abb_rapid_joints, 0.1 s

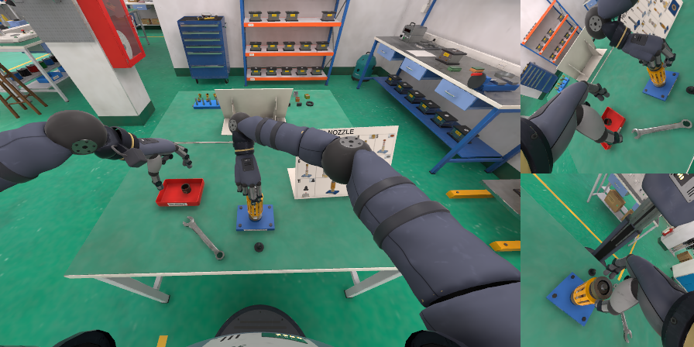R joints 82 -6 -96 46 114 -109 -138, 494 23 187, -2 1 -100, -98 -21 2, 54, tips 15 12 125, 23 81 126, 6 81 126, -10 40 66, -21 39 60. L joints 88 74 -82 127 78 -62 26, 466 240 309, 0 0 -100, -87 49 0, 80, tips 15 1 125, 24 -94 126, 6 -94 125, -10 -41 67, -21 -39 60. Torso joints 775. Base. Head 0 48. Camera 129 1 685, 67 0 -74, 0 -100 0
T_ROB_R: MoveAbsJ [82.4,-5.6,-96.3,46.1,113.8,-109.2,-137.5], vmax, fine, tool0;
T_ROB_R: g_MoveTo 53.7;
T_ROB_R: Set_thumb [15.0,12.3,124.7];
T_ROB_R: Set_index [23.4,81.0,125.7];
T_ROB_R: Set_middle [5.9,81.0,125.6];
T_ROB_R: Set_ring [-9.7,40.0,65.7];
T_ROB_R: Set_little [-21.3,38.9,59.8];
T_ROB_L: MoveAbsJ [88.0,74.0,-81.8,126.6,77.7,-61.7,26.4], vmax, fine, tool0;
T_ROB_L: g_MoveTo 80.5;
T_ROB_L: Set_thumb [15.3,1.2,124.5];
T_ROB_L: Set_index [24.2,-94.2,125.8];
T_ROB_L: Set_middle [6.4,-94.4,125.2];
T_ROB_L: Set_ring [-9.7,-40.5,66.5];
T_ROB_L: Set_little [-21.0,-38.7,59.9];
Set_torso [775.3];
Set_base [0.0,0.0,0.0];
Set_head [0.0,48.0];

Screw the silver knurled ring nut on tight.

T_ROB_R: MoveAbsJ [83.6,-8.6,-99.4,46.0,108.5,-112.6,-151.0], vmax, fine, tool0;
T_ROB_R: g_MoveTo 53.6;
T_ROB_R: Set_thumb [15.0,12.4,124.7];
T_ROB_R: Set_index [23.4,81.3,125.7];
T_ROB_R: Set_middle [5.9,81.7,125.6];
T_ROB_R: Set_ring [-9.7,39.9,65.7];
T_ROB_R: Set_little [-21.1,39.0,59.8];
T_ROB_L: MoveAbsJ [87.9,73.8,-81.8,126.6,77.5,-61.7,26.6], vmax, fine, tool0;
T_ROB_L: Set_thumb [15.4,1.1,124.6];
T_ROB_L: Set_index [24.2,-94.4,125.8];
T_ROB_L: Set_middle [6.3,-94.5,125.2];
T_ROB_L: Set_ring [-9.7,-40.6,66.6];
T_ROB_L: Set_little [-21.2,-39.1,59.5];
